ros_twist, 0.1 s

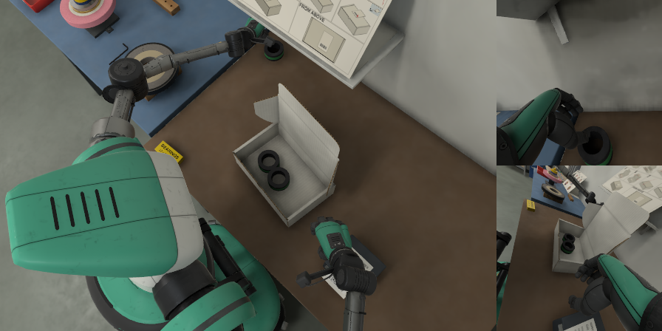R 367 -179 140, -7 14 -99, 45 89 10, 36, tips 15 21 124, 21 72 125, 4 72 126, -13 73 122, -28 74 109. L 704 465 71, 45 -3 -89, -72 -61 -34, 36, tips 15 -21 125, 21 -73 125, 4 -73 125, -13 -73 122, -28 -75 109. Base. Camera 194 -300 1183, 14 36 -92, 81 -58 -11

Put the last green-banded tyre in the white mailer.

right_twist: {linear: {x: 0.001, y: -0.004, z: 0.002}, angular: {x: 0.03, y: -0.02, z: -0.02}}
right_gripper: {position: 0.036}
right_thumb: {thumb_x: 0.000, thumb_y: 0.000, thumb_z: 0.000}
right_index: {index_x: 0.000, index_y: 0.000, index_z: 0.000}
right_middle: {middle_x: 0.000, middle_y: 0.000, middle_z: 0.000}
right_ring: {ring_x: 0.000, ring_y: 0.000, ring_z: 0.000}
right_little: {little_x: 0.000, little_y: 0.000, little_z: 0.000}
left_twist: {linear: {x: 0.002, y: 0.003, z: -0.002}, angular: {x: 0.00, y: 0.00, z: 0.00}}
left_gripper: {position: 0.036}
left_thumb: {thumb_x: 0.000, thumb_y: 0.000, thumb_z: 0.000}
left_index: {index_x: 0.000, index_y: 0.000, index_z: 0.000}
left_middle: {middle_x: 0.000, middle_y: 0.000, middle_z: 0.000}
left_ring: {ring_x: 0.000, ring_y: 0.000, ring_z: 0.000}
left_little: {little_x: 0.000, little_y: 0.000, little_z: 0.000}
cmd_vel: {linear: {x: 0.000, y: 0.000}, angular: {z: 0.00}}
